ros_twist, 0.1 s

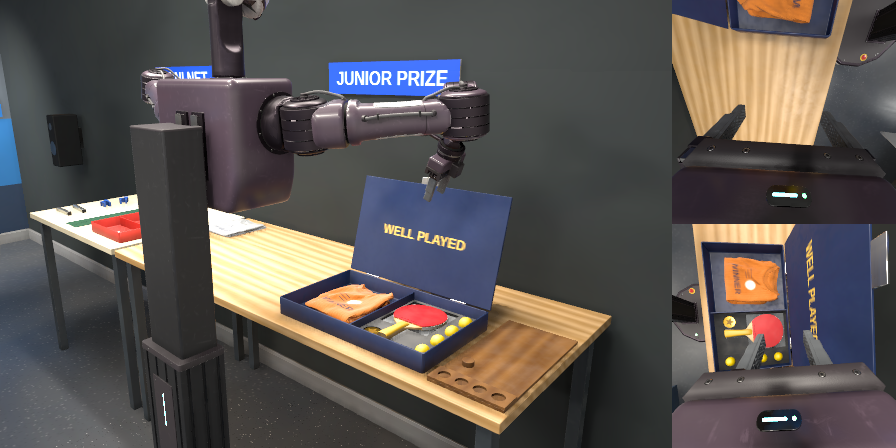R 556 -208 1187, 16 41 -90, 98 2 18, 55. L 396 300 1142, 14 0 -99, -99 -1 -14, 110. Base. Camera -671 -1018 1500, 69 67 -27, 69 -72 -1

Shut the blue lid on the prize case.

right_twist: {linear: {x: 0.122, y: 0.089, z: 0.049}, angular: {x: 0.16, y: -0.08, z: 0.04}}
right_gripper: {position: 0.055}
left_twist: {linear: {x: 0.000, y: 0.000, z: 0.000}, angular: {x: 0.00, y: 0.00, z: 0.00}}
left_gripper: {position: 0.110}
cmd_vel: {linear: {x: 0.000, y: 0.000}, angular: {z: 0.00}}
